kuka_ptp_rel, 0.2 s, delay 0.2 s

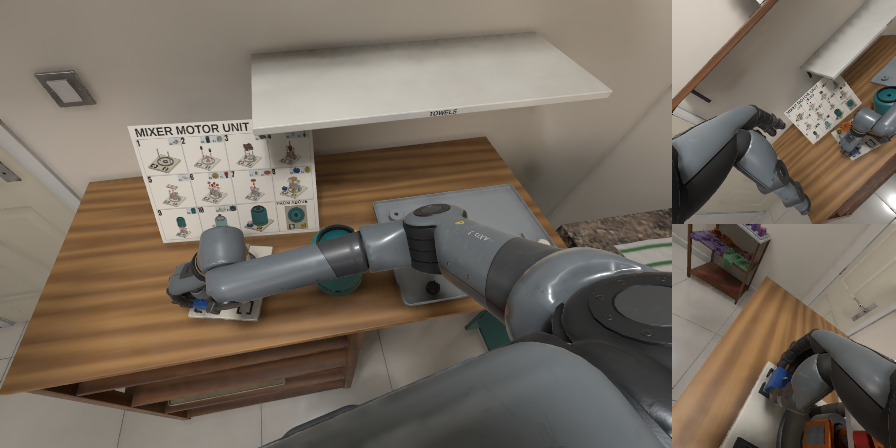R joints 49 18 -79 89 39 -45 20, 466 167 952, 0 0 -100, 38 92 0, 29, tips 17 24 123, 26 70 125, 6 70 124, -14 43 56. L joints 16 87 43 125 109 -104 25, 391 327 1483, 0 1 -100, -94 34 0, 96, tips 17 13 122, 29 -106 123, 6 -107 125, -18 -107 121. Torso joints 845. Base. Head -20 54. Camera 119 -25 1591, 56 -20 -80, -34 -94 0

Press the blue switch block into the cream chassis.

R: PTP_REL {A1 -0.17, A2 0.13, A3 -0.04, A4 0.27, A5 -0.25, A6 -0.05, A7 0.16}
R: GRIP(14.2)
